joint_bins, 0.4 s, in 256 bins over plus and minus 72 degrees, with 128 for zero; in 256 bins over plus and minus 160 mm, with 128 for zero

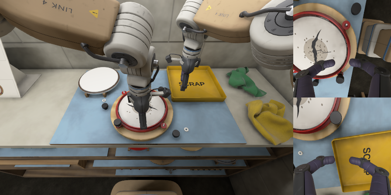R joints 111 -7 -132 40 -74 45 148, 521 -162 102, 0 0 -100, 98 -19 0, 31, tips 0 -24 130, 0 23 131. L joints 124 -9 -113 94 -60 29 -158, 348 14 101, 0 0 -100, -99 -14 0, 30, tips 0 24 130, 0 -23 131. Torso joints 423. Base. Head 0 49. Camera 108 -5 489, 66 0 -75, 0 -100 0

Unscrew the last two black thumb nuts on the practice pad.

128 129 129 129 128 127 128 63 128 128 128 128 128 128 128 126 128 126 128 129 128 62 128 128 128 128 128 128 128 128 194 127 128 128
